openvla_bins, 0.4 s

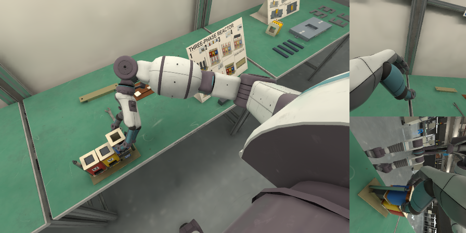R -213 81 639, -58 74 35, 58 67 -45, 51, tips 22 22 153, 30 93 154, 6 93 155. L -683 57 441, 34 -13 93, 72 68 -17, 71, tips 22 -12 153, 30 -104 155, 6 -104 155. Base. Camera 1501, 0 -55 -83

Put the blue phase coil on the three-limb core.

128 148 158 128 128 128 77 128 128 128 128 128 128 128 128 128 128 128 128 128 128 128 152 128 128 128 128 128 128 128 128 128 128 128 128
